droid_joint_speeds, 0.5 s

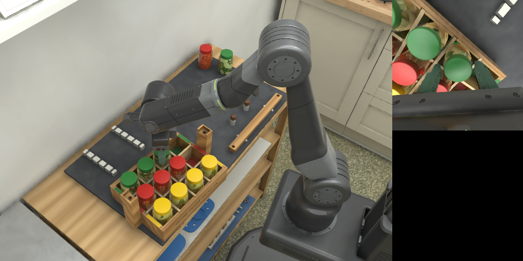R joints -16 32 91 0 57 -12, 524 66 113, 0 0 -100, 48 -88 1, 59. Torso joints 426. Base. Camera 158 679 1056, 25 -59 -77, -91 -42 3

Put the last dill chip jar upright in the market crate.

[0.26, -0.18, -0.11, 0.00, 0.29, -0.26, 0.35, 0.000, 0.000, 0.000, 0.000]
